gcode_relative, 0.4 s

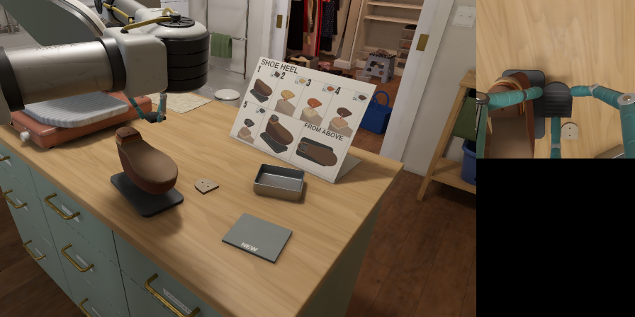R 589 -1 169, 1 0 -100, 76 -65 0, 46, tips 0 -28 198, 26 16 199, -25 15 199. Base. Camera 44 -702 543, 69 51 -51, 61 -79 4

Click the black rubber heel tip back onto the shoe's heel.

G91 G1 X-63.0 Y3.8 Z-5.3 A0.0 B0.2 C0.5 S30.9
M100 (thumb) 0.0 -1.3 0.9
M100 (index) -0.5 -1.0 -0.3
M100 (middle) 1.1 0.4 0.0
